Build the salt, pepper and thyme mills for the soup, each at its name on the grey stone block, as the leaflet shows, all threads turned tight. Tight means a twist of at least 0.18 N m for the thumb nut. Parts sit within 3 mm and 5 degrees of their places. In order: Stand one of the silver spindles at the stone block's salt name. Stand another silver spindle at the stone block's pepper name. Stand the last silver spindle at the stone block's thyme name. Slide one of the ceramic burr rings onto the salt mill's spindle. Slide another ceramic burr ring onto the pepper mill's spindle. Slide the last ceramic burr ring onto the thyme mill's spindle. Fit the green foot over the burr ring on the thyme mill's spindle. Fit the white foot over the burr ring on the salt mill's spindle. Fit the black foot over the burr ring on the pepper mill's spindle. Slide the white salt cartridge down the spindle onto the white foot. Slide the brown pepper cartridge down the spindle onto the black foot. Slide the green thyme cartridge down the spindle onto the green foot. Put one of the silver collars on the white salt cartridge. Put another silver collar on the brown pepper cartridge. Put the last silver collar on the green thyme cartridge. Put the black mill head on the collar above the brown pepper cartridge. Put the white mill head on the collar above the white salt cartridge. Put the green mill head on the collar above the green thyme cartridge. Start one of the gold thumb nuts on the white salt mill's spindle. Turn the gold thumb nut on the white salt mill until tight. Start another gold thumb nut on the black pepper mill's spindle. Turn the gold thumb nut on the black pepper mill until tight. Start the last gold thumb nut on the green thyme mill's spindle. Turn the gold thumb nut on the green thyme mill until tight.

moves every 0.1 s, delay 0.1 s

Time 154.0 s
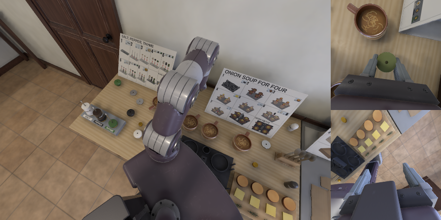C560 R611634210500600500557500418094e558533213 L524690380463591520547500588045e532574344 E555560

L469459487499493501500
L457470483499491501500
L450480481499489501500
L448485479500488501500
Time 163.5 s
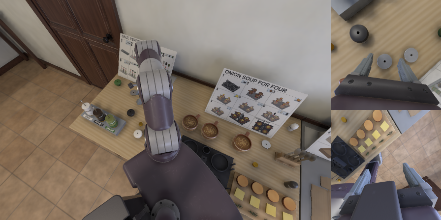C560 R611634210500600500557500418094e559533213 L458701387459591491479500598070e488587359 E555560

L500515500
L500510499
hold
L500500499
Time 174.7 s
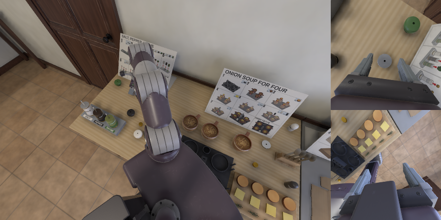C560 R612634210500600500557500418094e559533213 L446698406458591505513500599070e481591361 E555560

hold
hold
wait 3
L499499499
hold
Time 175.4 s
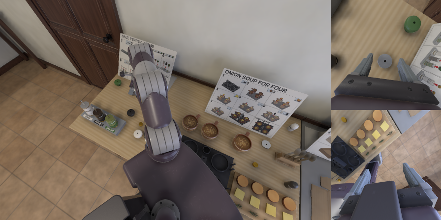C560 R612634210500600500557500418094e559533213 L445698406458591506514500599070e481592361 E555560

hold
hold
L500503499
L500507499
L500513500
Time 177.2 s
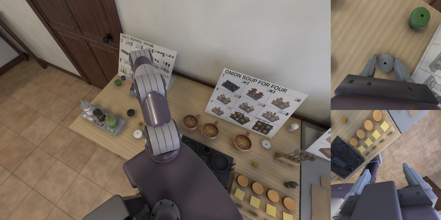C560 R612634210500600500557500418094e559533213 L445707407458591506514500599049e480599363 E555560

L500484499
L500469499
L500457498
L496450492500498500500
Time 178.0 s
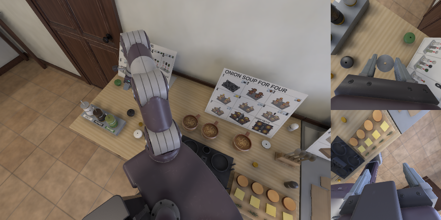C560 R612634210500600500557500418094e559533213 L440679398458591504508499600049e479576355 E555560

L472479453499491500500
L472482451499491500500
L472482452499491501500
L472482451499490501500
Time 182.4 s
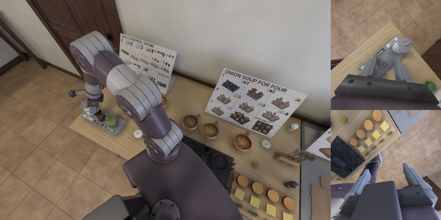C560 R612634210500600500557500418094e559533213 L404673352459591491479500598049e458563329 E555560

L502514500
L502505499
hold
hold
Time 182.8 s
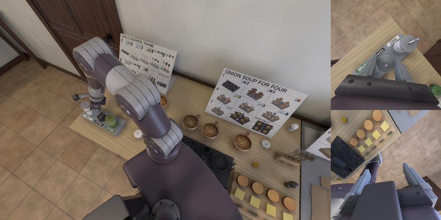C560 R612634210500600500557500418094e559533213 L404678352458590491479500598049e456569331 E555560

hold
L501501500500500499513
hold
hold
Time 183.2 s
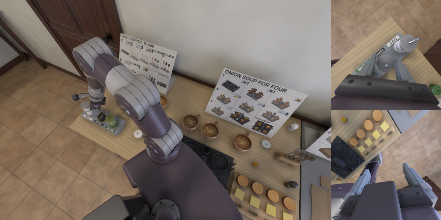C560 R612634210500600500557500418094e559533213 L404678352459591491479500598062e456569331 E555560

hold
L501498499
hold
hold
hold
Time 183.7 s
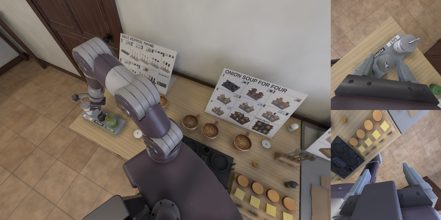C560 R612634210500600500557500418094e559533213 L404678352459591491479500598062e456569331 E555560

L501492500
L501484500
L503470500
L509460499500502500500
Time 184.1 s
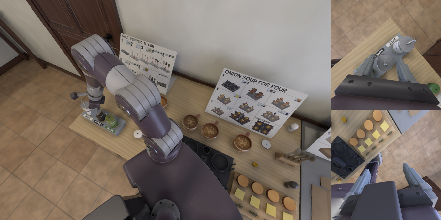C560 R612634210500600500557500418094e559533213 L404674352459591491479500598062e457566330 E555560

L525462499500506498500
L541470499500510496508
L551483500500512495500
L557494500500514494500
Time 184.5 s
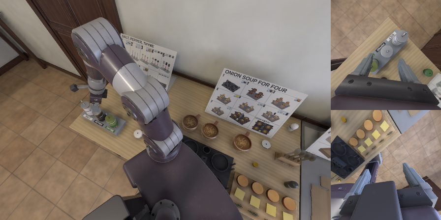C560 R612634210500600500557500418094e559533213 L415660352461592496489500599070e466553325 E555560

L559500500500515493500
L559501499500515493500
L560501499499515494500
L560501499499515494500
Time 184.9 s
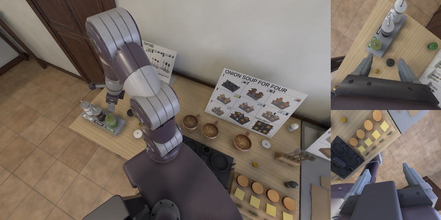C560 R612634210500600500557500418094e559533213 L439659351468595504511500599070e478546320 E555560

L560501498499515494500
L560502498499515494500
L560502498498515494500
L560502498498515494500
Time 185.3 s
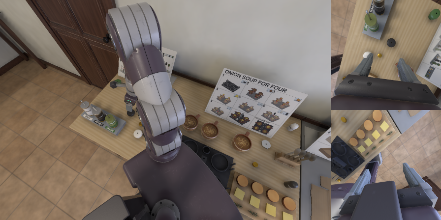C560 R611634210500600500557500418094e558533213 L464659351475597508532500595070e489542317 E555560

L560502498498515495500
L560502498498515495500
L560502498498515495500
L560502498498515496500
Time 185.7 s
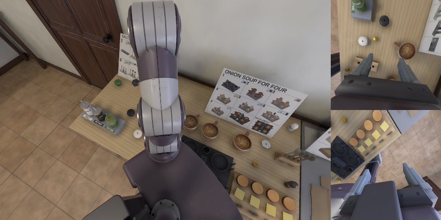C560 R611634210500600500557500418094e558533213 L488659350482598510551501586070e499540316 E555560

L560502498498515496500
L560502497498515496500
L559502496498515496500
L559502496499516497500
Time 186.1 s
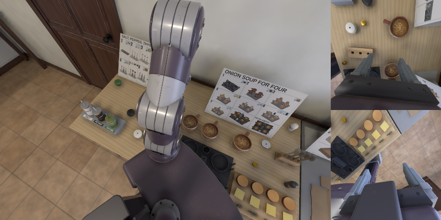C560 R611634210500600500557500418094e558533213 L513659349487599511568501573070e509540316 E555560

L558504493499516497500
L557506489499515498500
L556507487499515498500
L556509485499515498500
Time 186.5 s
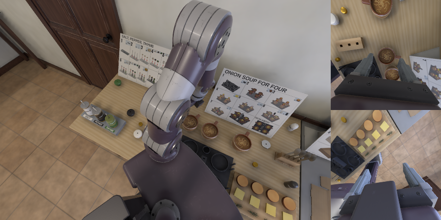C560 R611634210500600500557500418094e558533213 L536661346491599513583501556070e520542316 E555560

L555510483499515499500
L554510482500515499500
L554510482501515499500
L554510482501515499500
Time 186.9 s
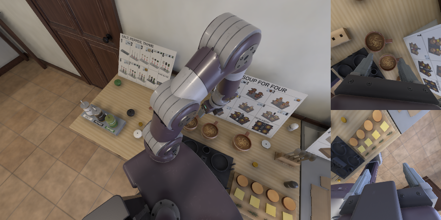C560 R611634210500600500557500418094e558533213 L559665340493599515593501537070e534546314 E555560

L554510482501515499500
L554510482501515499500
L553510482502515499500
L553510483503516499500
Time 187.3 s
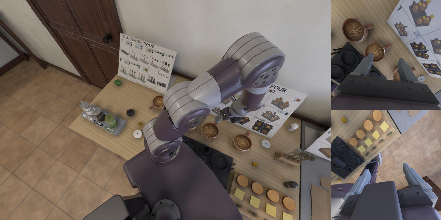C560 R611634210500600500557500418094e558533213 L582669332496598518599501516070e548553310 E555560

L554510483503516499500
L554509483503515499500
L553509483504515499500
L553509483504515498500
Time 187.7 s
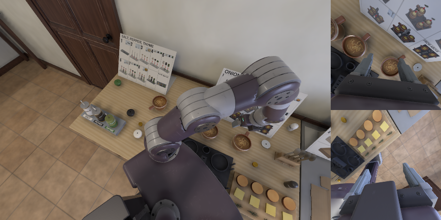C560 R611635210500600500557500418094e558533213 L604673326500597523600501494070e560563305 E555560

L554509483504515498500
L554510483505515498500
L553510483505515497500
L553511484505516497500
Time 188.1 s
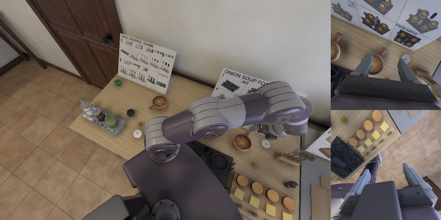C560 R611635210500600500557500418094e558533213 L627678318507596528596501473070e570575299 E555560

L550518485505517496500
L545526487506518496500
L532535490506517496500
L519539494505515495500
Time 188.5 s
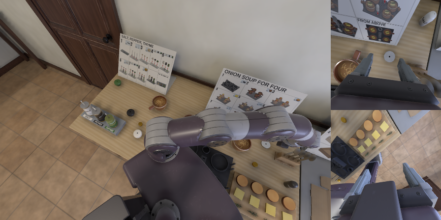C560 R611635210500600500557500418094e557533213 L647686313517593533587502451070e578594293 E555560

L509532498503511496500
L503521499502507497500
L500509500
L499503500
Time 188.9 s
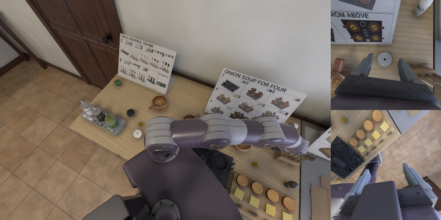C560 R611635210500600500557500418094e557533213 L651698311525591534579501439070e580606292 E555560

hold
hold
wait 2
L497499500
L496499501
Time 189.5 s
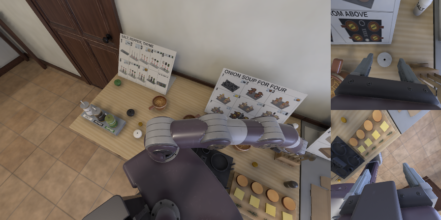C560 R611635210500600500557500418094e558533213 L651699312525591534579500439070e580607292 E555560

hold
hold
hold
hold
hold
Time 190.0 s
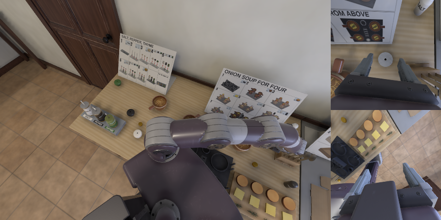C560 R611635210500600500557500418094e558533213 L651699312525591534579500439070e580606292 E555560

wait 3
L500502501
L502506502
L502513503
L501517503
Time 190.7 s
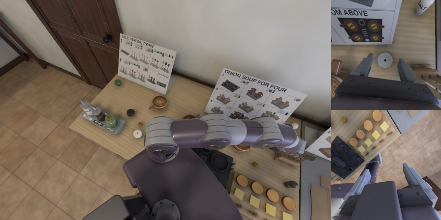C560 R611635210500600500557500418094e558533213 L652701312525591534579500439070e580608292 E555560

L500515502
L499510501
L499505500
hold
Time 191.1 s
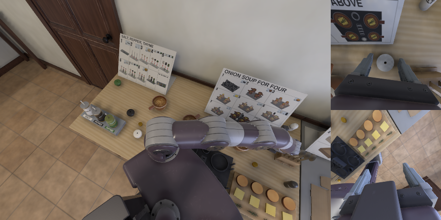C560 R611635210500600500557500418094e557533213 L652707313525591534579500439070e580615293 E555560

hold
L498499500500501499466
hold
L499498500500500500500
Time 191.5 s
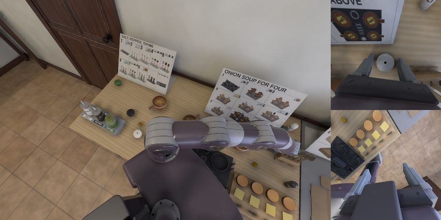C560 R611635210500600500557500418094e557533213 L652707313526591533579500439051e580616293 E555560

hold
hold
hold
L498493501
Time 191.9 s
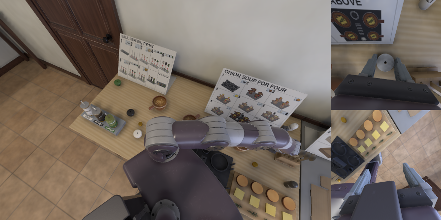C560 R611635210500600500557500418094e557533213 L652707313526591533579500439049e580616293 E555560

L498484501
L499469500
L497457500
L489450503499497501500
